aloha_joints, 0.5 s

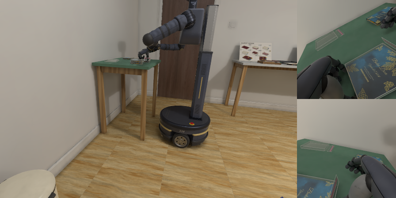R joints 20 51 -40 110 28 -29 61, 551 -167 822, 27 54 -80, 95 -1 31, 78, tips 15 1 124, 21 93 126, 4 93 125, -12 94 122, -28 95 107. L joints 59 26 -88 113 19 -84 102, 481 2 797, 6 -20 -98, -99 -15 -3, 44, tips 15 -6 125, 15 -87 126, 6 -44 75, -10 -40 66, -22 -39 59. Torso joints 650. Base. Camera -19 1538 956, 25 -91 -34, -96 -28 4
[1.026, 0.446, -1.543, 1.976, 0.339, -1.469, 1.774, 0.46, 0.015, -0.006, 0.125, 0.015, -0.087, 0.126, 0.006, -0.044, 0.075, -0.010, -0.040, 0.066, -0.022, -0.039, 0.059, 0.342, 0.891, -0.704, 1.924, 0.491, -0.511, 1.063, 0.81, 0.015, 0.001, 0.124, 0.021, 0.093, 0.126, 0.004, 0.093, 0.125, -0.012, 0.094, 0.122, -0.028, 0.095, 0.107, 0.650, 0.000, 0.000, 0.000]

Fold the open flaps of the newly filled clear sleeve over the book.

[1.023, 0.449, -1.542, 1.971, 0.342, -1.459, 1.774, 0.46, 0.015, -0.006, 0.125, 0.015, -0.088, 0.126, 0.006, -0.044, 0.075, -0.010, -0.040, 0.067, -0.021, -0.040, 0.059, 0.339, 0.822, -0.692, 1.964, 0.426, -0.597, 1.084, 0.81, 0.015, 0.001, 0.125, 0.021, 0.093, 0.125, 0.004, 0.093, 0.125, -0.013, 0.094, 0.122, -0.028, 0.096, 0.107, 0.649, 0.000, 0.000, 0.000]
